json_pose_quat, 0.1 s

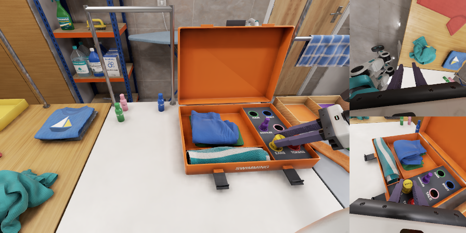R 333 -498 873, 54 42 -73, 62 -79 1, 31. L 353 355 1022, 14 -26 -96, 99 2 14, 31. Base. Head -24 40. Camera 148 -35 1271, 70 -31 -64, -41 -91 0
{"right": {"position": [0.333, -0.498, 0.873], "rotation": [0.117, -0.879, -0.306, -0.347], "gripper": 0.031}, "left": {"position": [0.353, 0.355, 1.022], "rotation": [0.143, 0.698, 0.701, -0.042], "gripper": 0.031}, "base": [0.000, 0.000, 0.000], "head": [-0.420, 0.699]}

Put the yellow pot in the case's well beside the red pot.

{"right": {"position": [0.332, -0.499, 0.868], "gripper": 0.027}, "left": {"position": [0.353, 0.355, 1.021]}}
